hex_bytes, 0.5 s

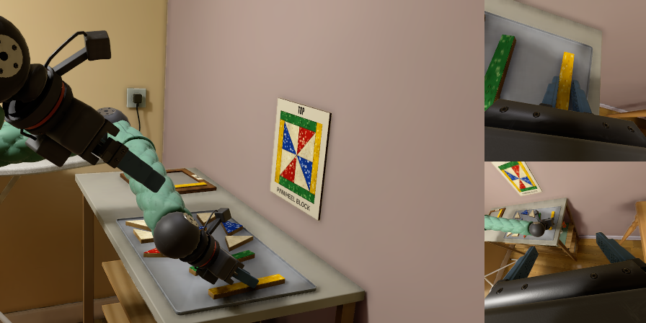R -131 168 625, 52 60 61, 69 12 -71, 110. L 47 511 1031, 69 59 41, 51 0 -86, 24. Base. Camera 540, 2 24 97, 100 -7 0

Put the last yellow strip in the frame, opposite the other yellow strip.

7FD8057FF8008008000008B977E7938047FC808E03800800800
